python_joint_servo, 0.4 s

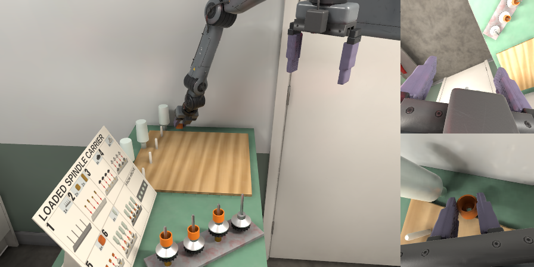R joints -8 68 -67 60 -15 -32 20, 59 -767 45, -13 -62 -77, -87 44 -21, 31. L joints 148 -1 -132 113 -30 39 -157, 392 -2 538, 0 0 -100, 0 -100 0, 94. Torso joints 741. Base. Camera 993 263 738, -63 -61 -47, -69 73 -1
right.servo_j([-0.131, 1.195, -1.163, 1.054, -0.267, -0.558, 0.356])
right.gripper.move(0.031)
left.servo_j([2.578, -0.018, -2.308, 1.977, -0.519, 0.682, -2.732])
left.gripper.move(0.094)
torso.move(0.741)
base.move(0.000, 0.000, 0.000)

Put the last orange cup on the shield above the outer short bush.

right.servo_j([-0.177, 1.349, -1.175, 1.352, -0.220, -0.706, 0.361])
right.gripper.move(0.020)
left.servo_j([2.579, -0.018, -2.308, 1.978, -0.519, 0.682, -2.731])
